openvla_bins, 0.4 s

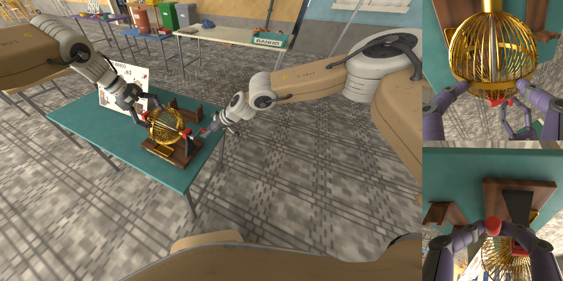R -23 -41 612, -50 26 82, -51 68 -53, 16, tips 0 -16 145, 0 16 146. L -223 -97 558, 40 42 81, 45 -86 23, 66, tips 0 41 146, 0 -41 147. Base. Camera 592, 0 -65 -76

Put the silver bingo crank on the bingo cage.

128 128 128 130 128 128 78 128 108 131 128 150 132 128 128 128 128 128 128 103 128 128 128 128 129 127 128 128 128
